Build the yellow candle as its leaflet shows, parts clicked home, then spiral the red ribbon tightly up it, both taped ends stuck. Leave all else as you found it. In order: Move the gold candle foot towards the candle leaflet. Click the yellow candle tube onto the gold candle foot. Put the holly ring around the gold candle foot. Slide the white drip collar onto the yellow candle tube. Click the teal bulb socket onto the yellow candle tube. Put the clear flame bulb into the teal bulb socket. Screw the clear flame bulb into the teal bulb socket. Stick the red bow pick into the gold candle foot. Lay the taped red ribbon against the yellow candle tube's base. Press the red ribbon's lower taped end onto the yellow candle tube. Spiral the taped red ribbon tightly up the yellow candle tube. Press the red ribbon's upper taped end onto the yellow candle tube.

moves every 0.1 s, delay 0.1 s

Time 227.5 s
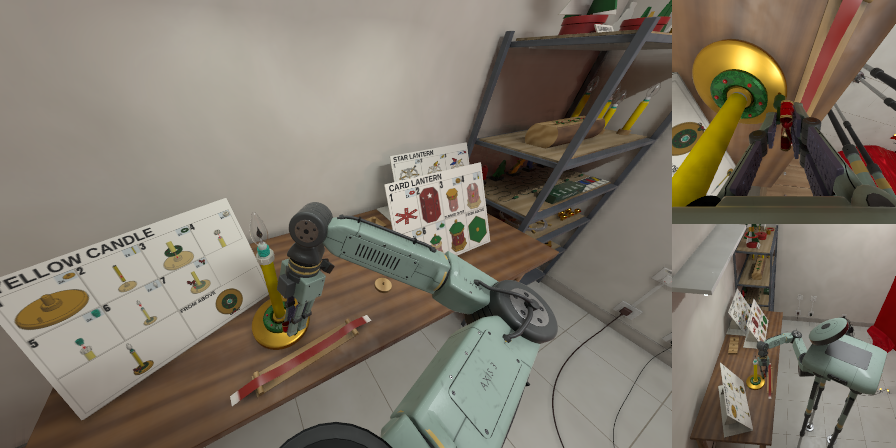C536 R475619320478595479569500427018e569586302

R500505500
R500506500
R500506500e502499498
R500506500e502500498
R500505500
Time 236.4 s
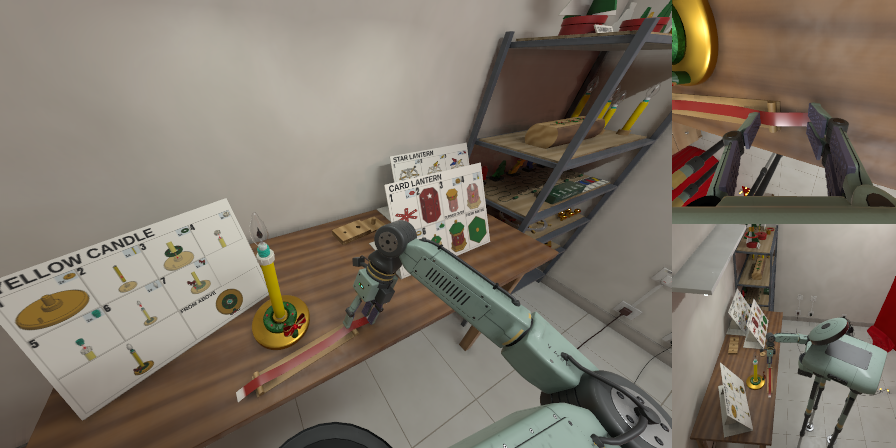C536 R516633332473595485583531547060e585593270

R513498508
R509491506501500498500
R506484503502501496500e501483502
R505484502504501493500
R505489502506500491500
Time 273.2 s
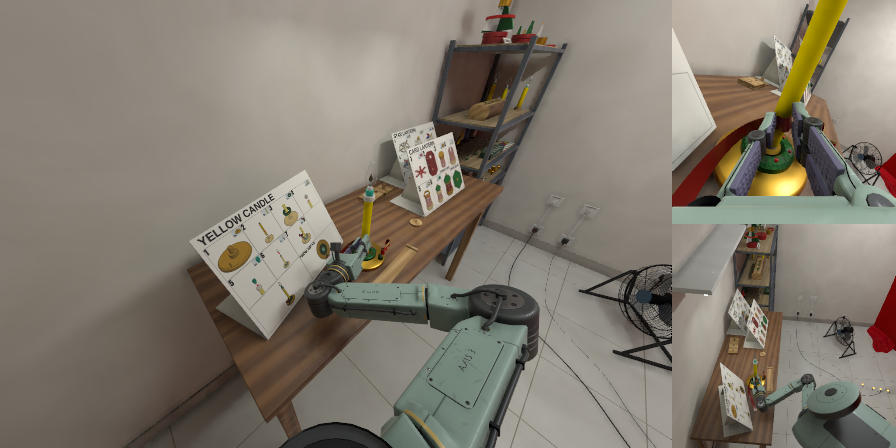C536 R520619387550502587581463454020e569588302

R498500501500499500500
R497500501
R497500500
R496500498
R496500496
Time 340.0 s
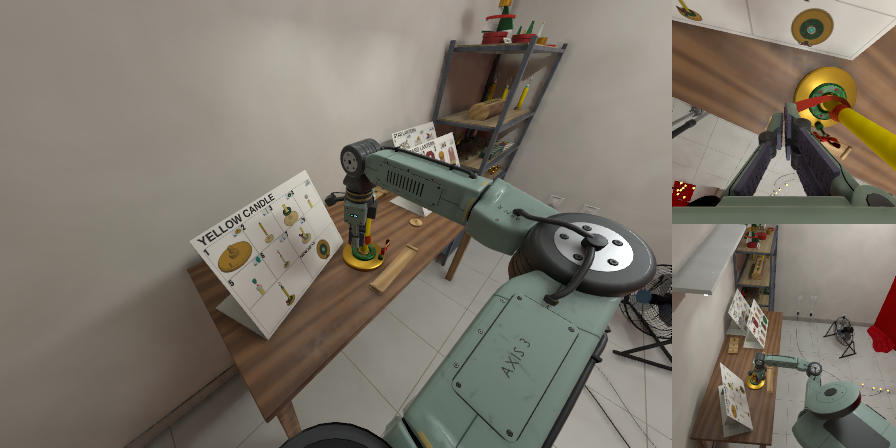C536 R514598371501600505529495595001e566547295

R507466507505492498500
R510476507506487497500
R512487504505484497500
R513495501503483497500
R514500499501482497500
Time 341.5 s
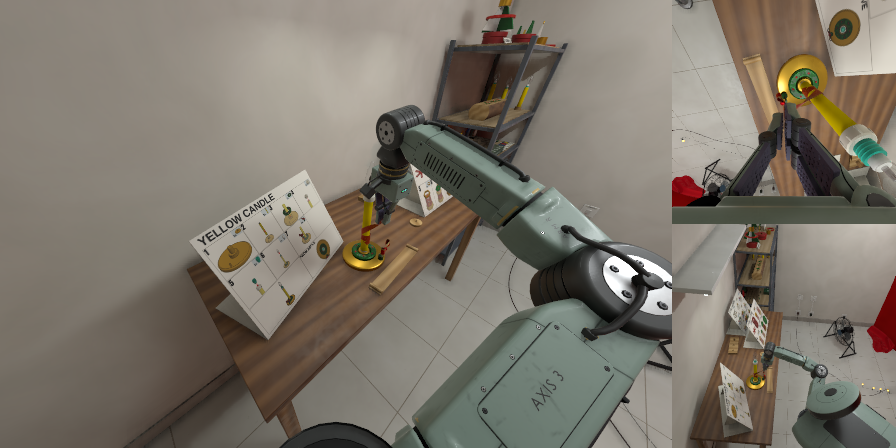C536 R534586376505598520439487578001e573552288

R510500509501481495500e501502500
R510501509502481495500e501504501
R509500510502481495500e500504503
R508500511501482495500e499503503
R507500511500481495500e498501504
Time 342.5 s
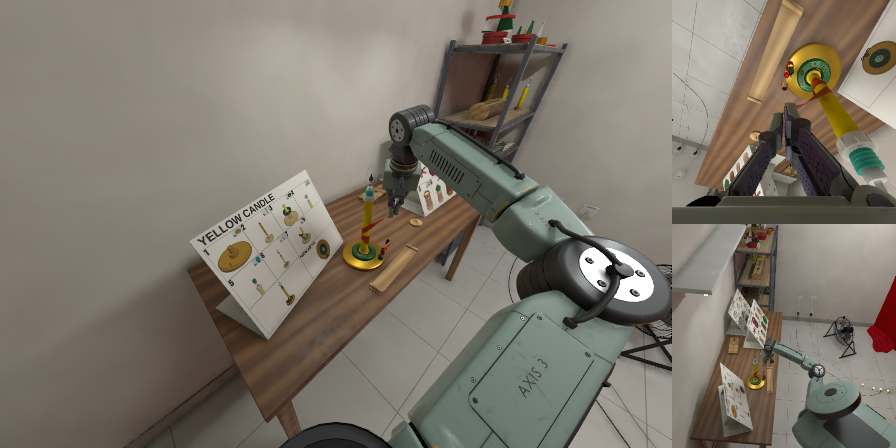C536 R542586388506597523402502519001e570553294

R503500514496482496500e489500515
R502500514496482496500e488500516
R501500514495482497500e485499519
R499500514495482497500
R498500515495482497500
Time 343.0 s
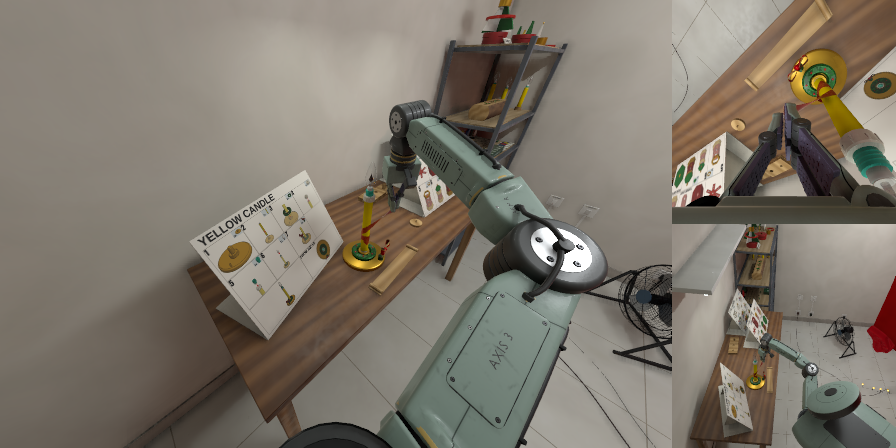C536 R543586396505599516402507484001e563553303

R497499514495482497500
R496500513495482498500
R494500513495482498500
R493500513496481498500
R492500512497481498500
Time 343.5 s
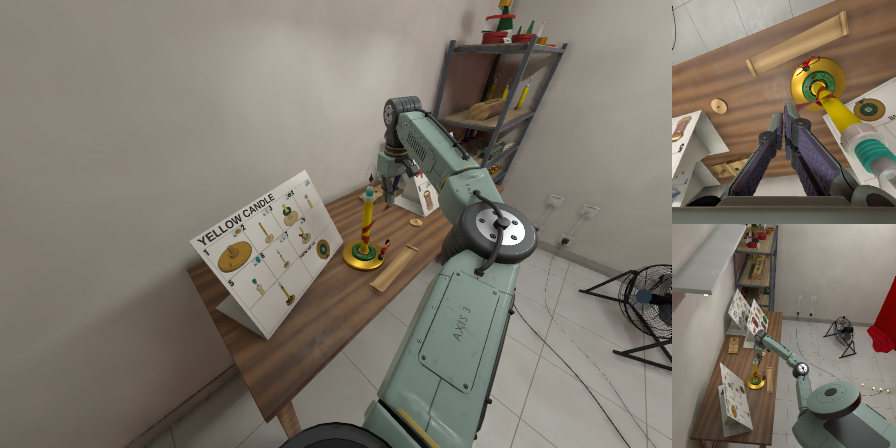C536 R541586403504600507413507451001e551554314

R491500511497481499500
R490500510498481499500
R490500508498482499500e483496509
R494499505499489499500
hold
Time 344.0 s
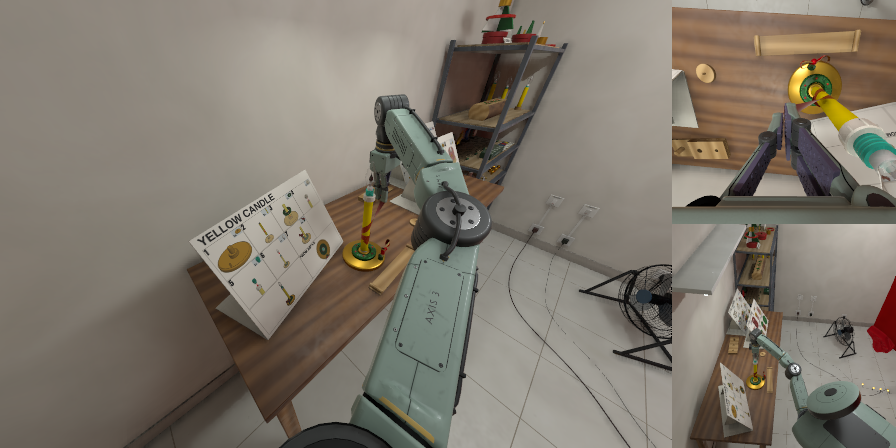C536 R536586408504600504433506426001e542553320

hold
hold
R495500503500492500500
R490500506499484500500
R488500506498481499500
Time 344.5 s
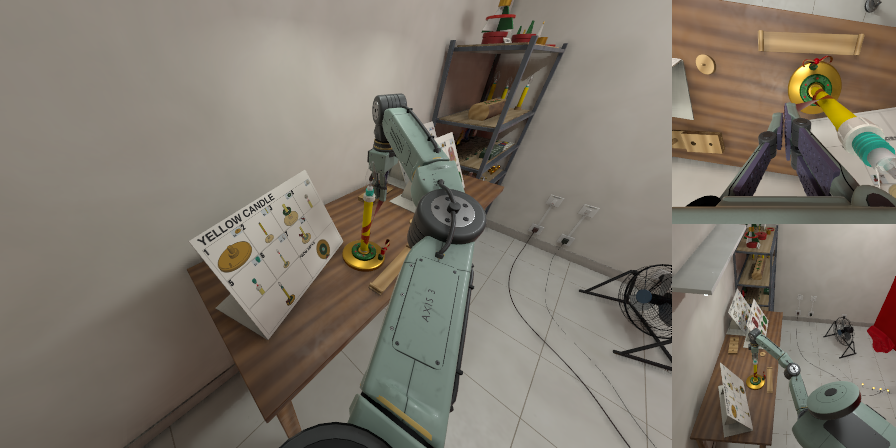C536 R534586409503600504442505419001e539553321

R487500505498481499500
R487500504499481500500
R487500504499481500500
R487500503499481500500
R486500502499481500500
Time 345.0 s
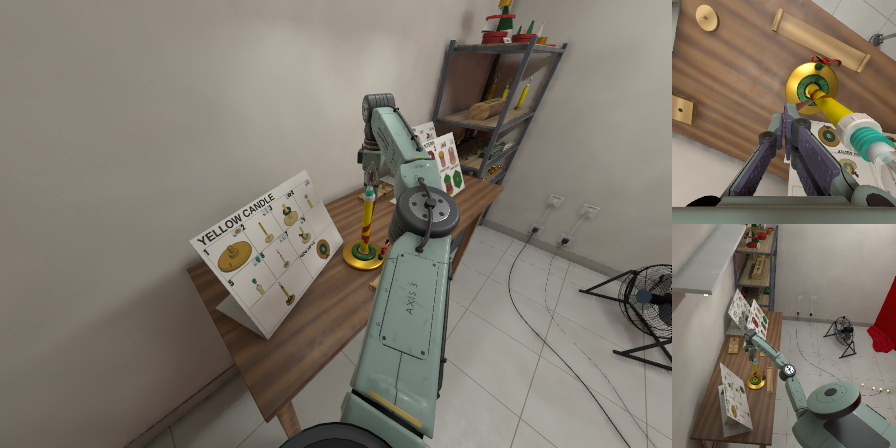C536 R527586411503600502475503403001e533554325

R487499500499480499500
R487499500499480499500
R487499499500481500500e501497499
R486500498501481501500e506497498
R488500496500481500500
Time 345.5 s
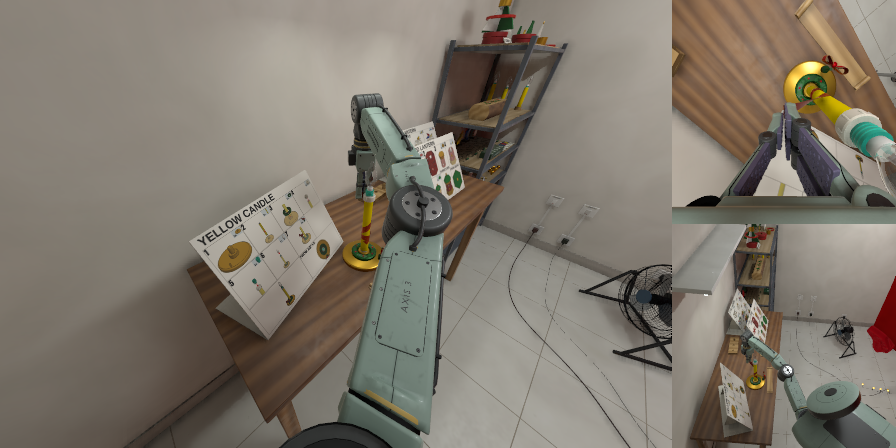C536 R520586411503600502511502401001e532553325

R487500495500481500500
R488501495500481500500
R489502494499481500500
R489503493498481500500
R489504493498481500500
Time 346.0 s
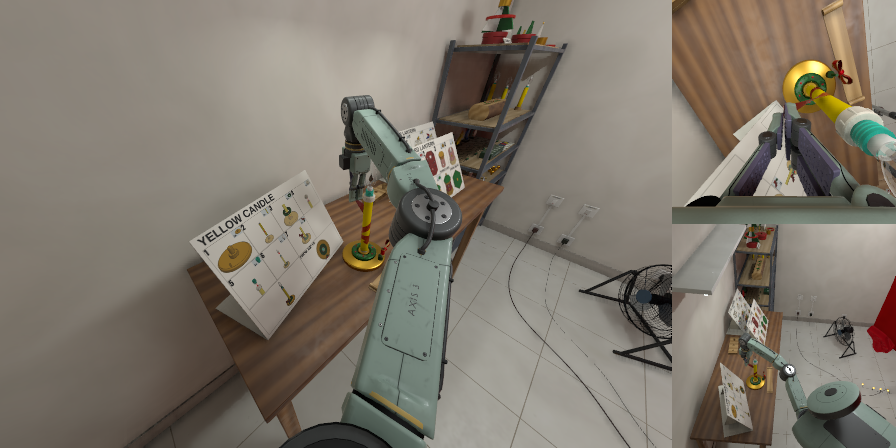C536 R513587408502600502546500411001e535555324

R490505492497482500500e502501499
R491505491497481500500e502499500
R491506489496481499500
R491507486496481498500
R492507483497482496500
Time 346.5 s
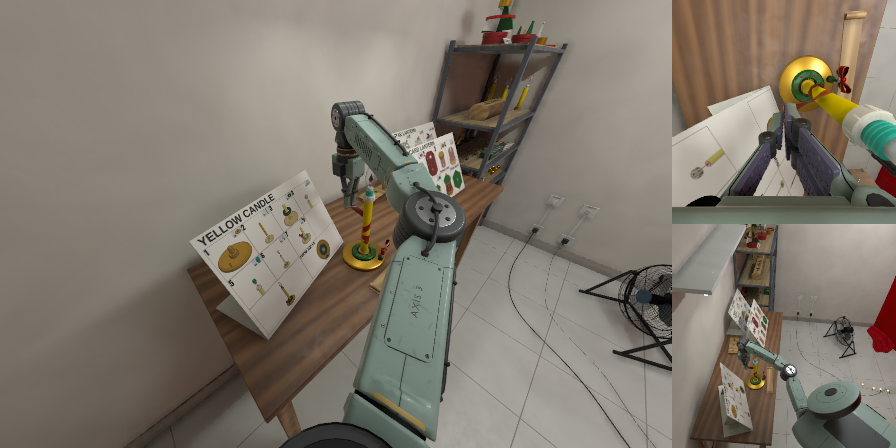C536 R508590402505600497573495432001e537556323

R494505480499482495500e514496492
R498503480503484495500e521487484
R501502480507485494500e527487479
R502502481509485495500e529493478
R504502481510485495500e530497477
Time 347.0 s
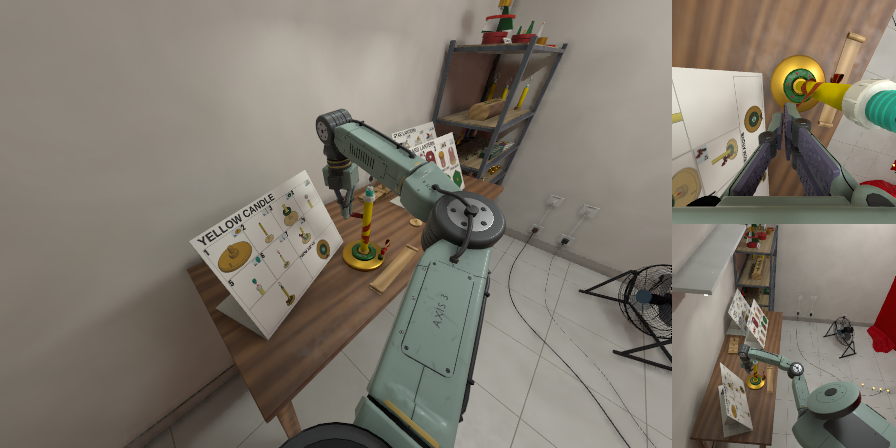C536 R507592392516598509590489457001e549552314

R506502483510486495500e528497476
R507502484510486495500e526500477
R509502485510485495500e527507477
R511503487511485495500e526508476
R512502488511486495500e525507474
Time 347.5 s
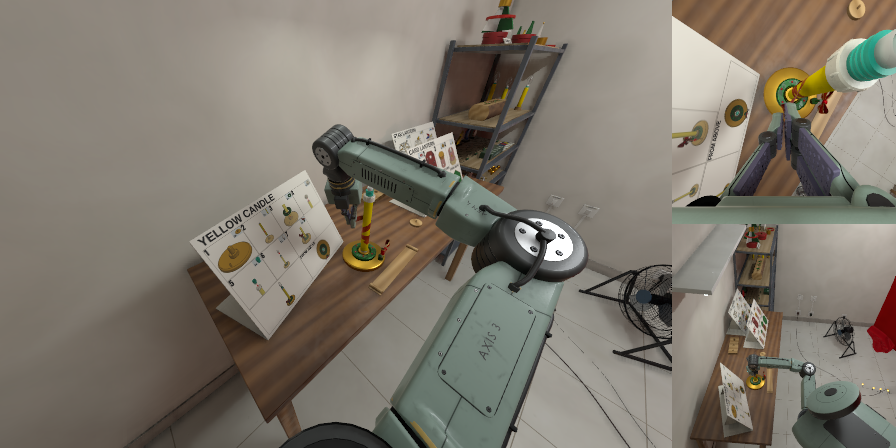C536 R512594383520592533597486481001e564553301

R512500490511486494500
R513495494511487495500
R514492497512488496500
R514491499514489500500
R513494499516491504500
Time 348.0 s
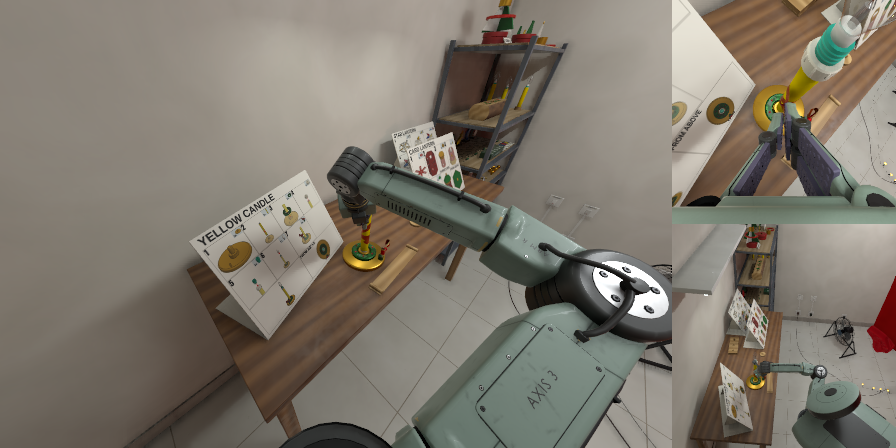C536 R519591380516580558598481500001e576558286

R512498500517493505500
R511501499517494505500
R511503500517494504500e517529464
R512504502518494502500e514528464
R511504503518494501500e511533467
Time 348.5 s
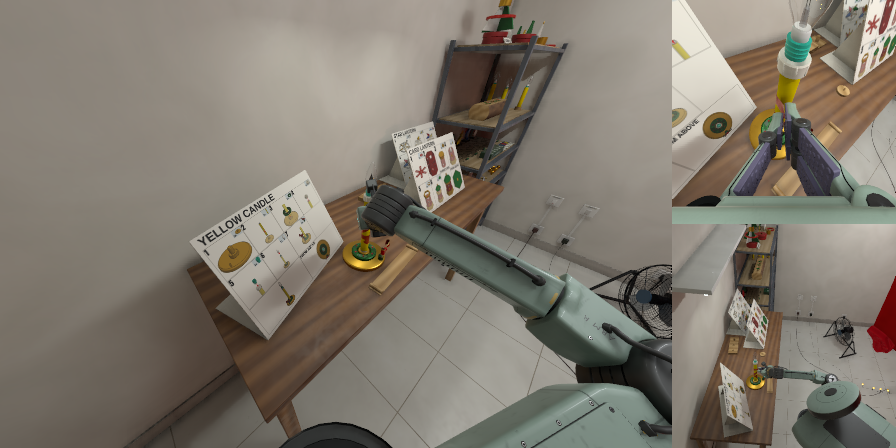C536 R525592381502558582599486507001e586574267

R510505504518494501500
R507504504515496501500
R505503504511497501500
hold
hold
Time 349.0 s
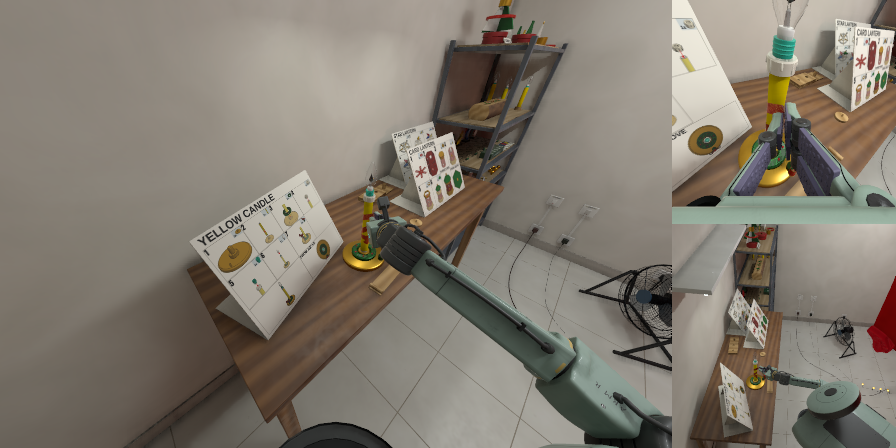C536 R528593382495537593598485511001e588590258

R500500500501500500500
hold
hold
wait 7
B500499501
R499500499 B500497501
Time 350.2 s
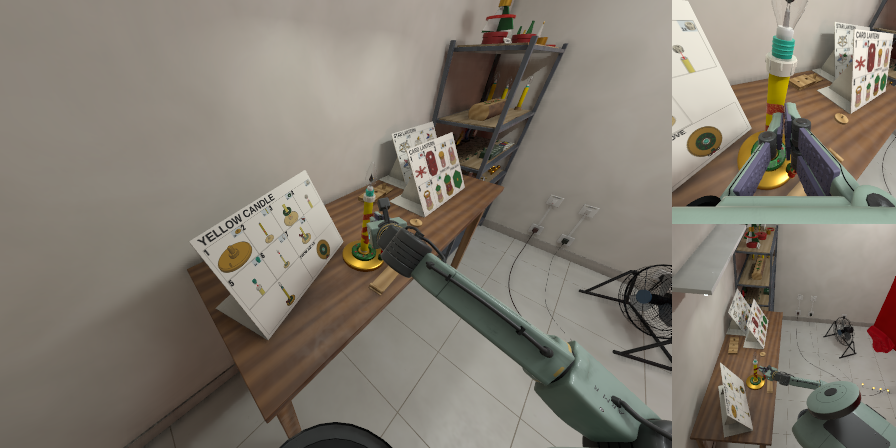C536 R528593382495536593598485511001e588591257

B501496502
R499500499 B501496502
R498500499500501500500 B501495503
R498500498 B500494503
R498500498500501500500 B500492504
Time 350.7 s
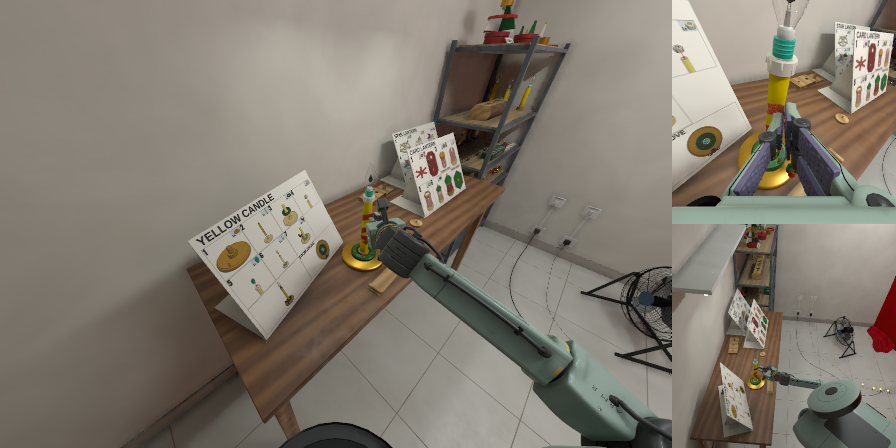C536 R527593382496536593598485510001e588591258

R497500498 B501491504
R497500498500501500500 B502491505
R497500498 B501490505
R496500498500501500500 B501489506
R496499497 B501488506
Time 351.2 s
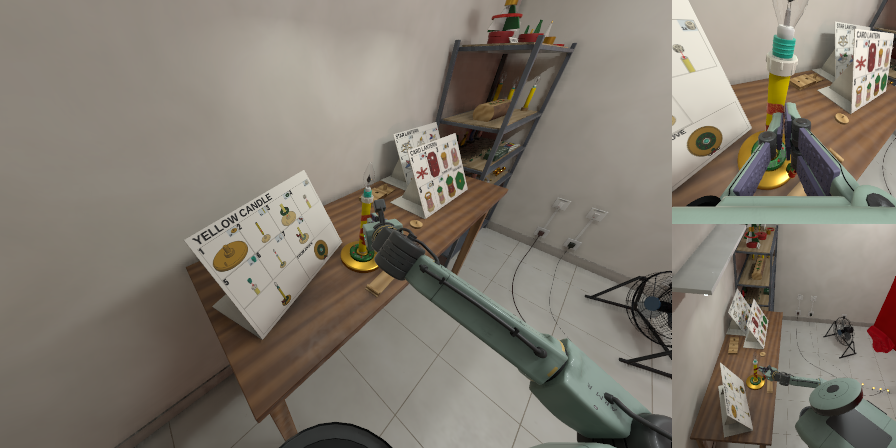C536 R526593381497536593599485509001e587591259

R496500498500501500500 B502488506
R496500498500502500500 B502488507
R495500497 B502487507
R495500497500501500500 B501485508
R495500497500502500500 B501485508
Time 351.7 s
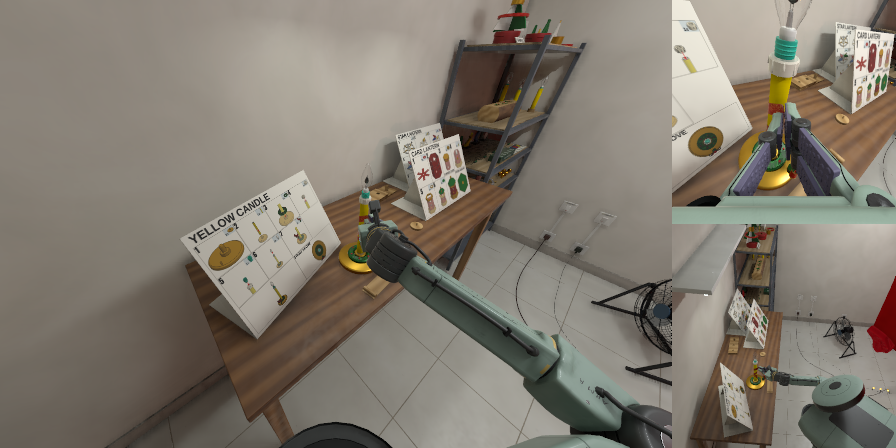C536 R523593379500536593599485506001e587591261

R494500497 B502484508
R494500497500502500500 B502484508
R495500497 B502484508
R495500497500501500500 B502484508
R494500497500502500500 B502484508
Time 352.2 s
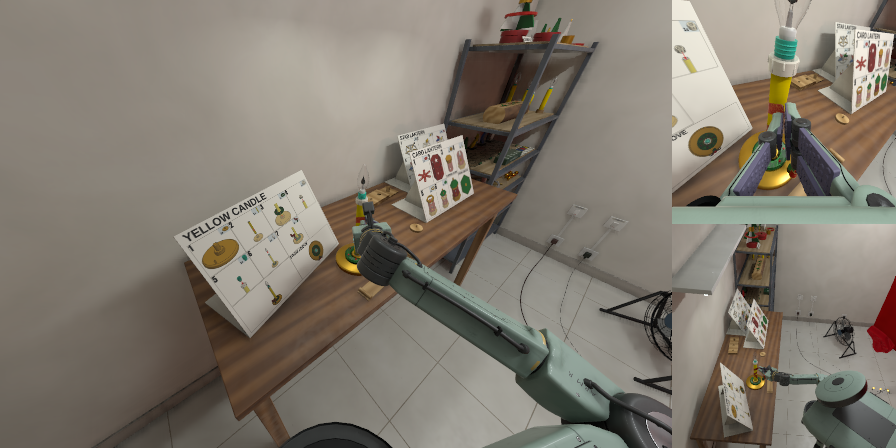C536 R520593378502536593599485503001e586591264

R494500497 B502483509
R494500497500502500500 B502483509
R494500497500502500500 B502483509
R493500497 B502482509
R494500497500502500500 B502483509
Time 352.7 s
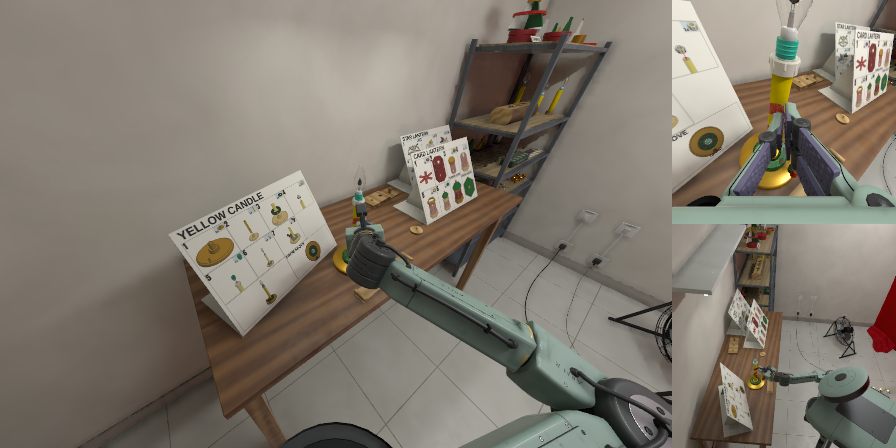C536 R517593376505536593599485500001e586591268

R495500497 B502483509
R494500497500502500500 B502483509
R494500497 B503483509
R494500497500501500500 B503484509
R494501498500502500500 B502484508
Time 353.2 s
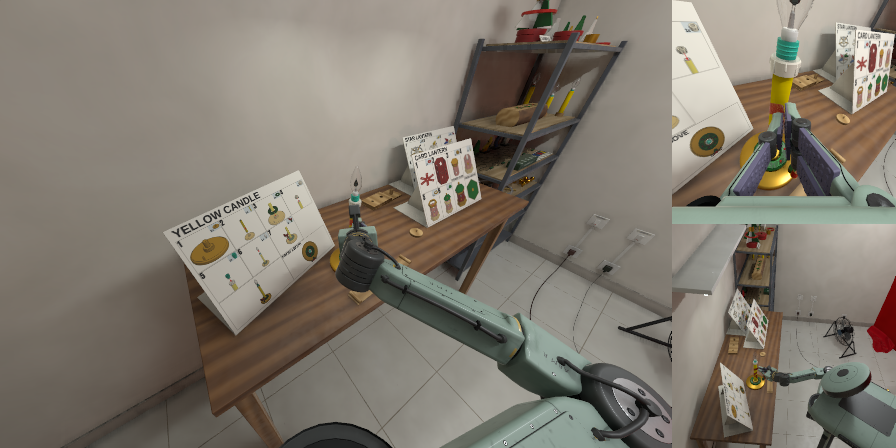C536 R514593374508536593599485497001e584590272

R494500498 B501484508
R494499497500501500500 B501485508
R495500497500502500500 B502485508
R494500498 B502486507
R495501498500501500500 B502487507
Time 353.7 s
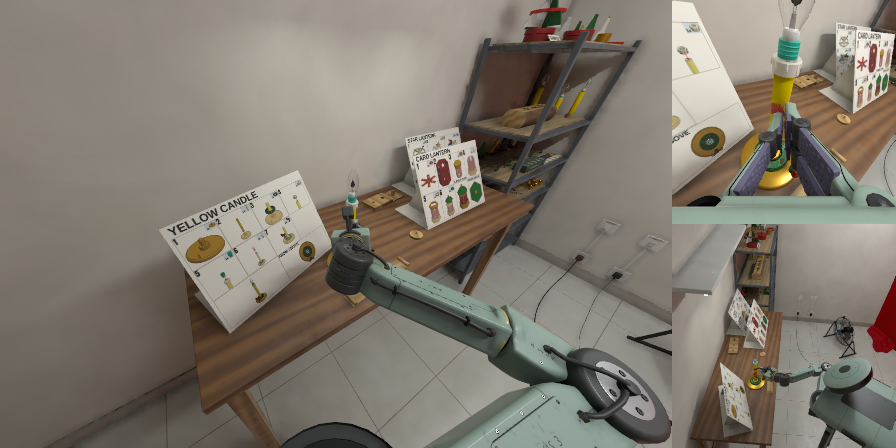C536 R511593373511536593599486494001e583589277

R496500498500501500500 B502487506
R496500499 B501488506
R496500499500501500500 B501489506
R495500498 B501490506
R496500498500501499500 B501490505
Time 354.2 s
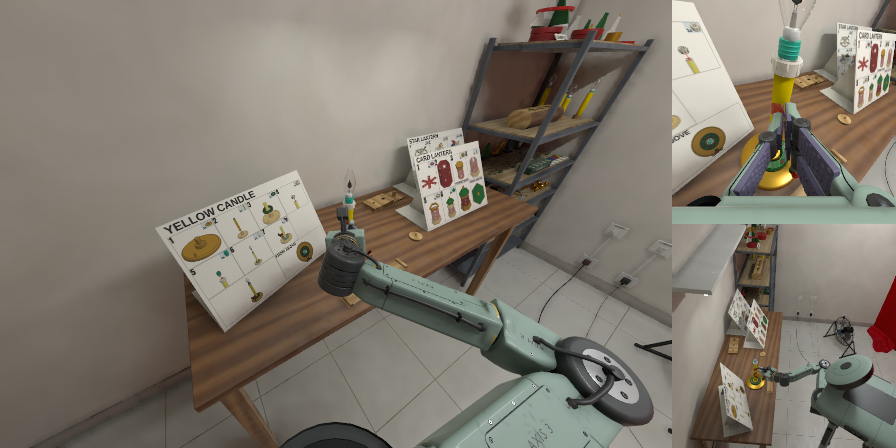C536 R508593372513536592599485492001e582589280

R497500499500501500500 B501491504
R498500499500501500500 B501492504
R497500499500501500500 B501493504
B501495503
R499500500 B501496502
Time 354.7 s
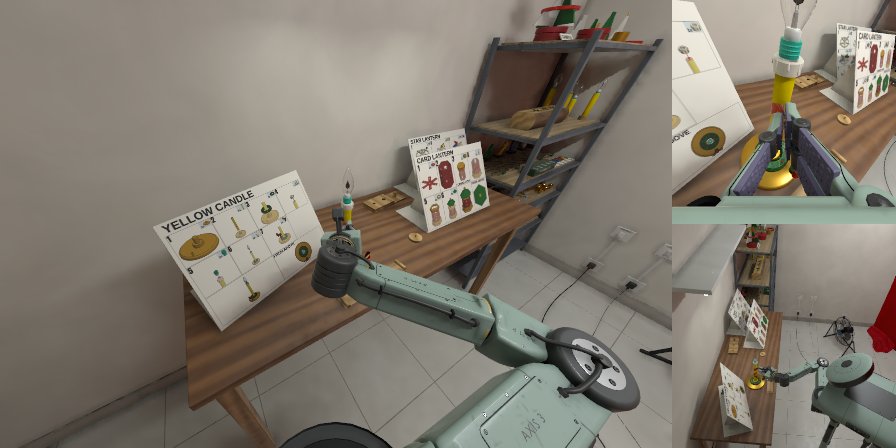C536 R507593372515536592598485490001e581588283

R498500500 B500496502
B500497502
R499500499500501500500
hold
hold
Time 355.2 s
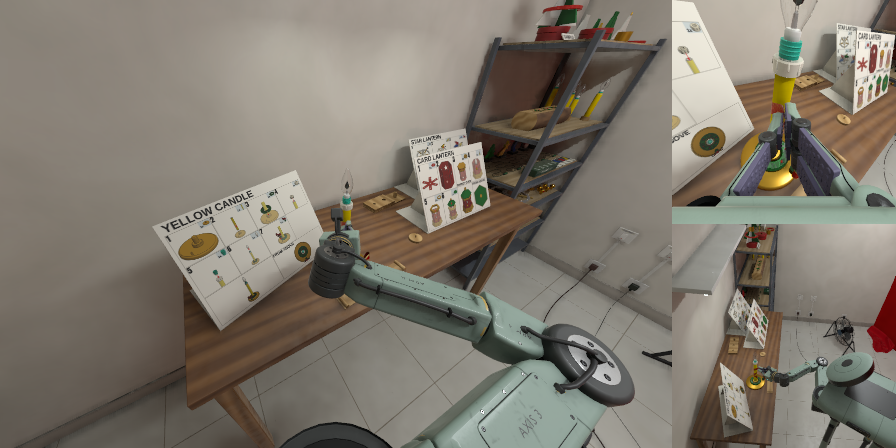C536 R506593371516536592598485489001e580588284

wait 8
R499500500
B500498501
R499500500 B500497502
R499500501 B499496502
R498500501500501500500 B499495502
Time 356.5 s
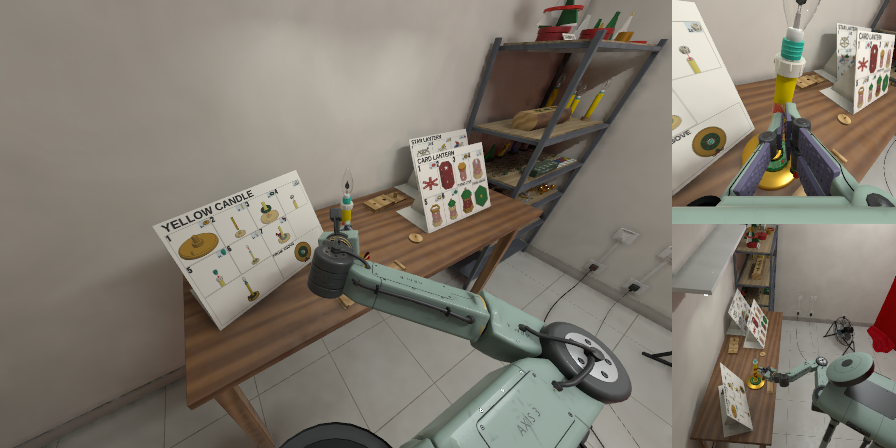C536 R506593371516536592598485489001e580588285

R498500500 B499495502
R498500501 B499494503
R497500501 B499493504
R497500501500501500500 B499492504
R497500501 B499492504
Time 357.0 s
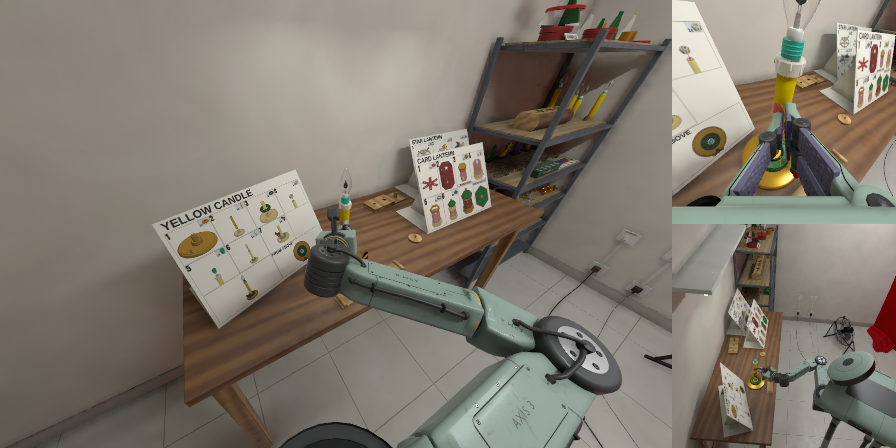C536 R505593372517536592598485488001e579587288

R496500501500501500500 B499491504
R496499501500501500500 B499490505
R496500501500501500500 B499489505
R496500501500501500500 B499489505
R495500501500501500500 B498489506
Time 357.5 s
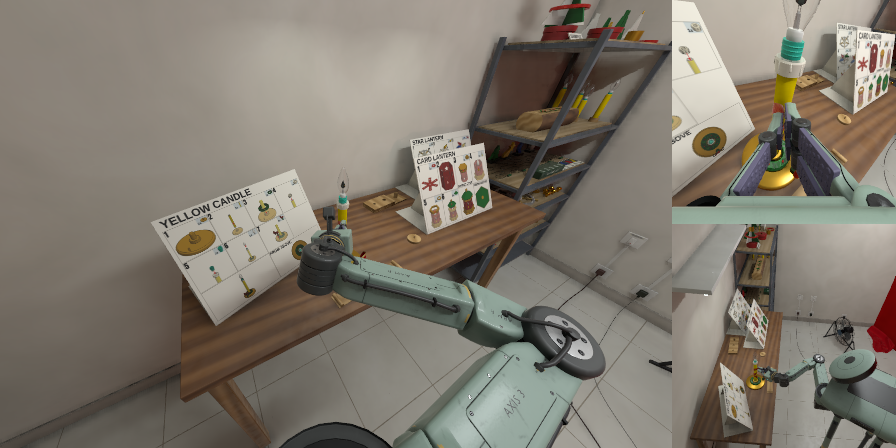C536 R503594372519536591598485486001e577587291

R495500502500501500500 B498488506
R495500502500501500500 B498487506
R495500502500501500500 B499486507
R495500502500502500500 B499486507
R495500502 B498486507
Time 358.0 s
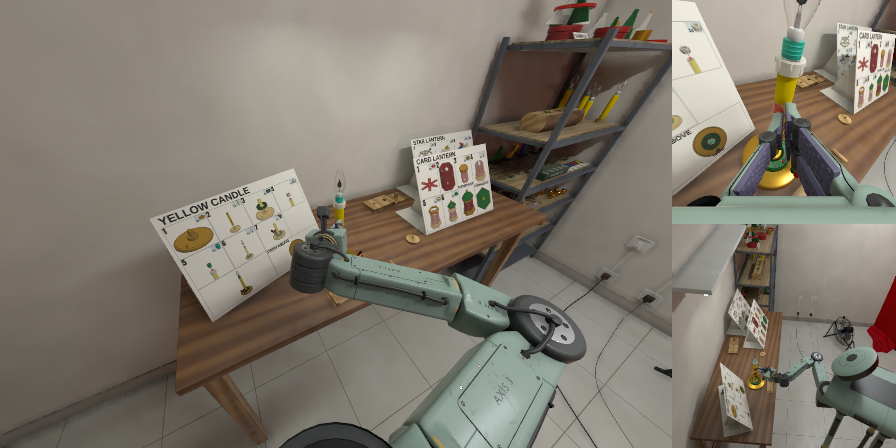C536 R500593373520536591598485484001e574586296

R494500502500501500500 B498485507
R494500501500502500500 B498484508
R494500502 B498484508
R493500503500501500500 B498484508
R494500502500502500500 B498484508
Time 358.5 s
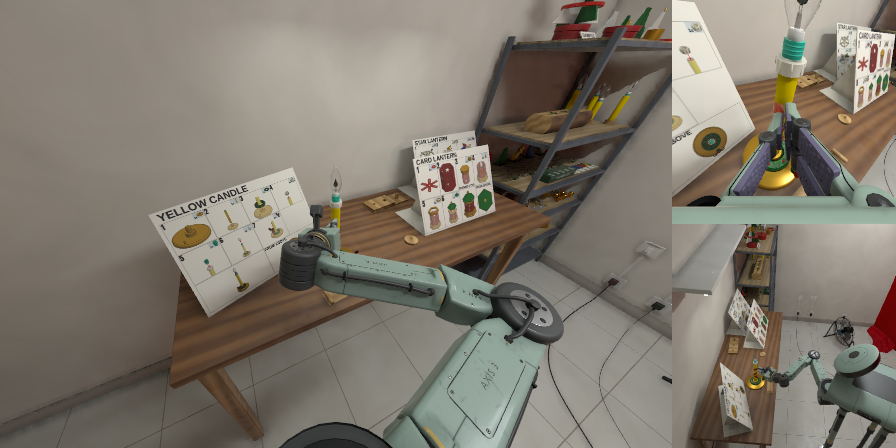C536 R497593375523536590597485481001e570585302

R494501502 B498483508
R493500503500501500500 B498483508
R494500503500502500500 B498483508
R493500503500502500500 B498483509
R493500502500502500500 B498483509
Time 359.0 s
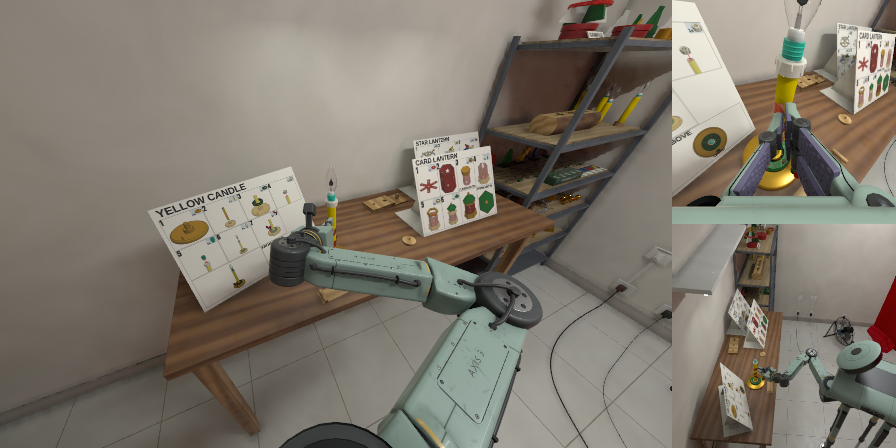C536 R493594376526536589596485478001e565584307

R493500502 B497483508
R494500503500502500500 B497482508
R494499503 B498482509
R494500503500501500500 B498483509
R493500503500502500500 B498483508
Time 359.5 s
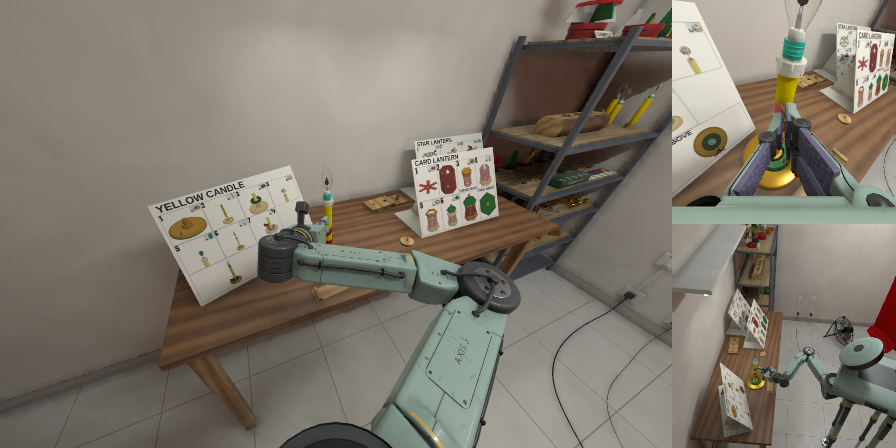C536 R490593378529536589596485475001e561583312

R493500502 B498483508
R494500503500501500500 B498484508
R494500503500502500500 B498484508
R494500503 B498484508
R494500503500501500500 B498484508
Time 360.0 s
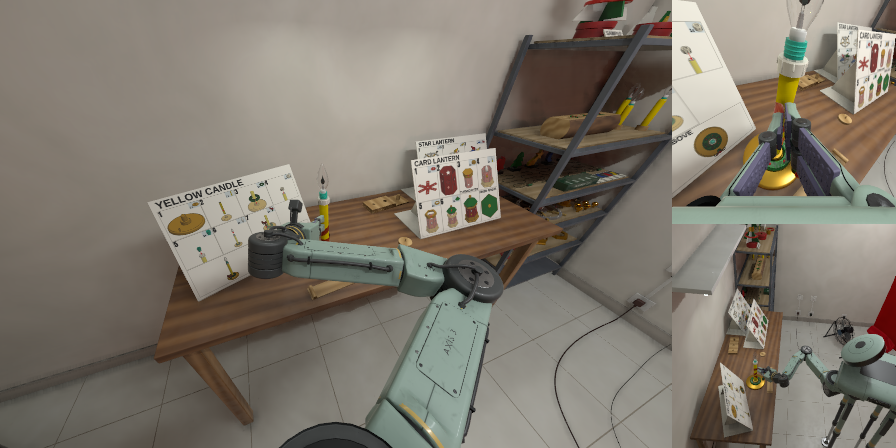C536 R486593379532536588595485471001e556583316

R495500503500502500500 B498484508
R494500502 B498485507
R495500502500501500500 B498485507
R495500503500501500500 B498486507
R494500503500501500500 B498486507
